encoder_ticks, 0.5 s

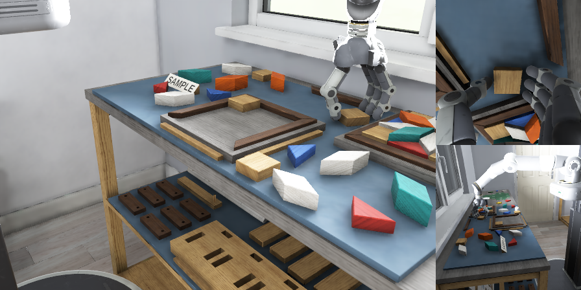R joints 10 79 -41 54 30 68 -40, 714 -334 44, 4 -2 -100, 90 -44 5, 67, tips 0 -46 176, 30 44 178, 0 44 178, -30 44 178. Torso joints 859. Base. Camera -117 -844 375, 57 71 -42, 78 -63 0
2156,2947,1585,2660,2384,2824,1597,67,0,-46,176,30,44,178,0,44,178,-30,44,178,859,0,0,2048

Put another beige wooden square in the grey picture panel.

2157,2949,1587,2659,2386,2820,1598,58,0,-41,176,30,39,178,0,39,178,-30,39,178,859,0,0,2048
